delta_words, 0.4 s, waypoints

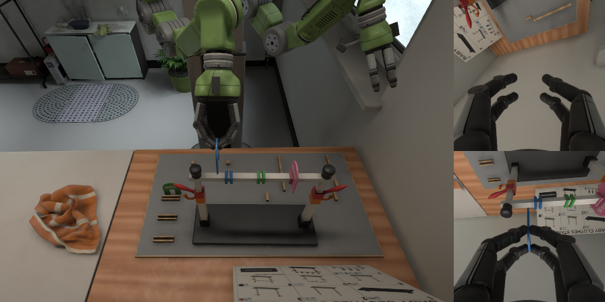R -27 388 365, -3 82 -58, 100 0 -6, 0, tips 18 -8 145, 18 6 144, -18 7 144, -18 -7 144. L 412 379 571, 36 82 -45, 42 29 86, 40, tips 18 28 146, 18 -28 146, -18 -27 146, -18 28 146. Base. Camera 786, -1 75 66, 100 2 0

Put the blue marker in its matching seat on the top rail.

R right 23 down 24 near 3 ccw 1t500511494i500483491m500483491r500517491 L right 0 close 1t500500500i500500500m500501500r500500500 B500500500
